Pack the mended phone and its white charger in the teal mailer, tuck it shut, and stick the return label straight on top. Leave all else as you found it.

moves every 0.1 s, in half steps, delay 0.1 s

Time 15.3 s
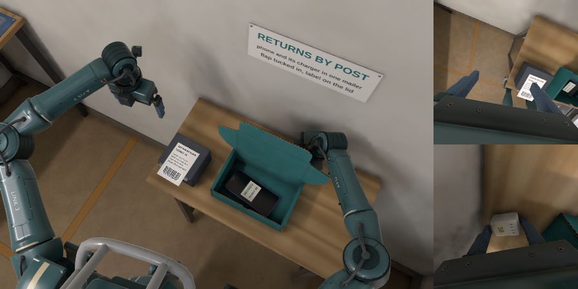C565 R545758355476594522495522403064e564690270 L435713373501600500593499464110e375671327

R500500500500500500495
R500500500500500500495
R500500500500500500495
hold
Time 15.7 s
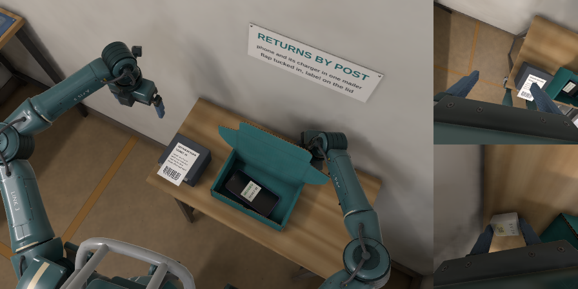C565 R545758355475594522495522402055e563690270 L435713373501600500593499464110e375671327

R500500500500500500495
hold
R500486500500500500504
R500460500e500474496
R513438494e504462488
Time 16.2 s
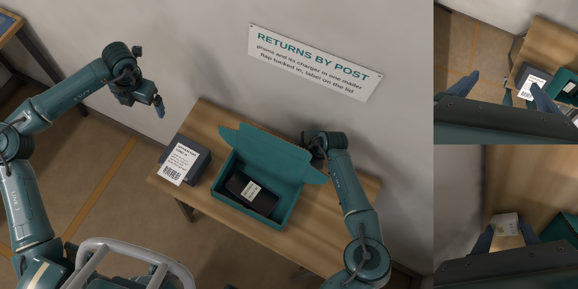C565 R545756355475594522495522402055e564689270 L435714373501600500593499464110e375671327

R533428485
R558446469
R580474455
R590494444
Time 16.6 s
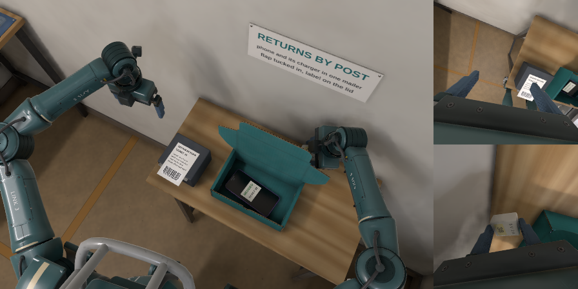C565 R554743350476594522495522403055e567682265 L435713373501600500593499464110e375671327

R589498435
R575496423497504499500
R556492412497506499500
R531488401498506501500e535486401
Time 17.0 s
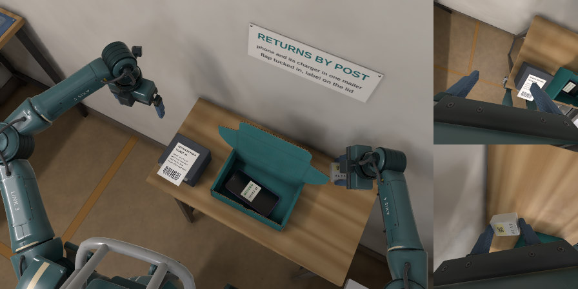C565 R572742335476594522493521403055e576683250 L435714373501600500593499464110e375671327

R510486395498508501500e530490392
R483484400498514501500
R455484412496520500500
R428486444496522500500
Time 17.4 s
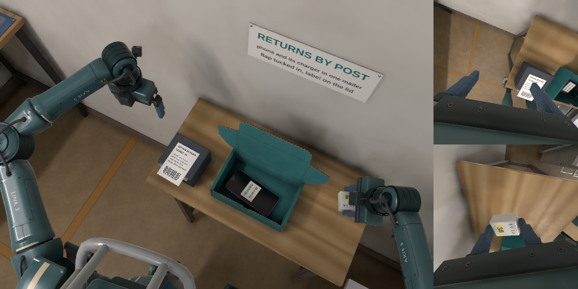C565 R572739313478595524484521403055e582682227 L435713372501600500593499464110e375671327

R406492485496526500500
R396496517497528502500e492474533
R396496533498526504500e486464558
R399498539497526502500e480464571
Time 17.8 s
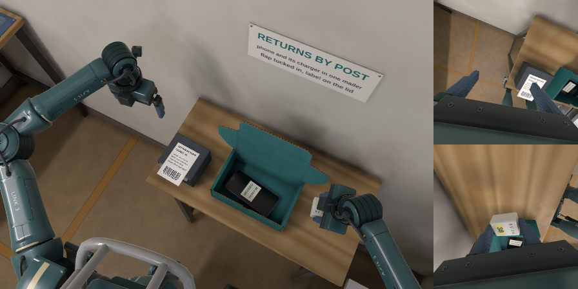C565 R552738311482595525466518408054e582680223 L435713373501600500593499464110e375671327

R399500541497526502500e474464577
R399500541499526503500e467464579
R399498541499526503500e459464582
R404498538499524503500e453468580
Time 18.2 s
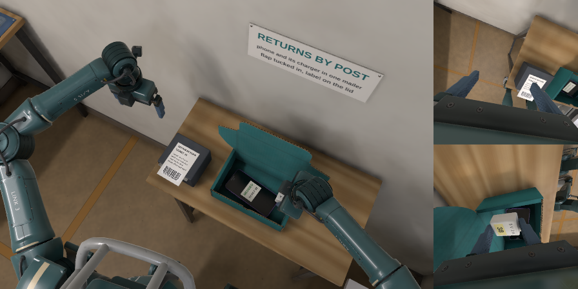C565 R530738319487596526448515416054e577672240 L435714373501600500593499464110e375671327

R413498535499522503500e452472572
R438498524499516503500e463484551
R474500511501508502500e482492520
R497500502e497498502
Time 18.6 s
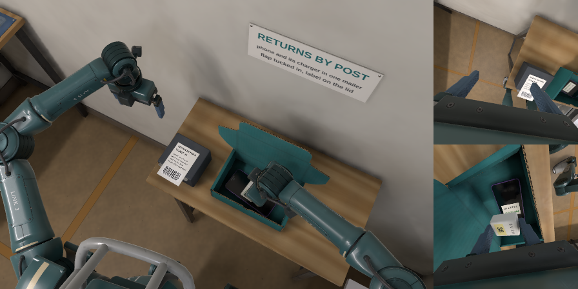C565 R514738326490596526436514424055e567666255 L435714373501600500593499464110e375671327

hold
hold
R500532500502502499500
R501562502506504499500
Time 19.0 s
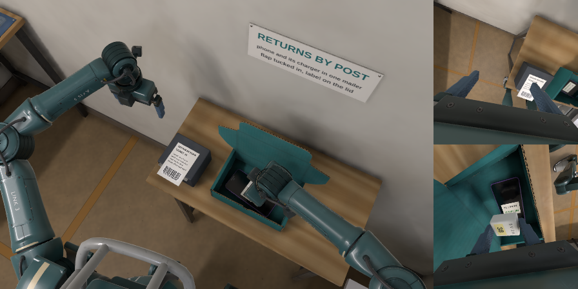C565 R514738326490596527436515425055e567665256 L435713373501600500593499464110e375671327

R499568503506504499500
R501560502504504500500
R501546502e497512514
R500530500502502499513
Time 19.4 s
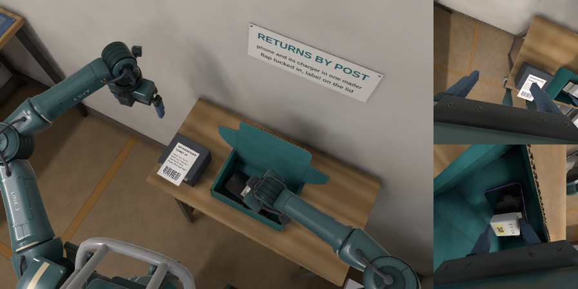C565 R514753327492595531433518428055e567671259 L435713373501600500593499464110e375671327

R500516500
R500506500500500500500
hold
hold
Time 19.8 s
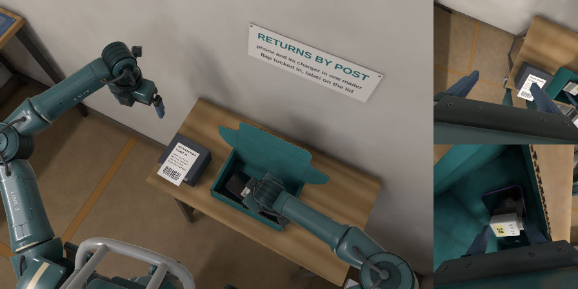C565 R514756327492595532433518428067e566671261 L435713372501600500593499464110e375671327

hold
R501476494 L519504500506488494490
R501446490500500500497 L536508501512476485480
R501420490501500502500 L542510500515474482500
R501408494499498503495 L540510501515474482482
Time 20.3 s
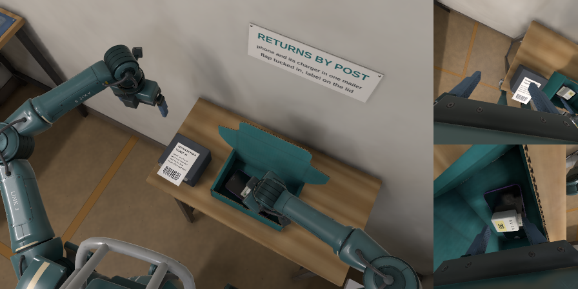C565 R514750326492595532433518428064e567669258 L439714373505600504596496473098e375671327

R500404504500494507500 L540510501512472481500
R500404512501492513495 L540510501512472481489
R501404516502490515500e506488475 L542510500511474479500
R500402519502488515495e501488483 L542508500510476478489
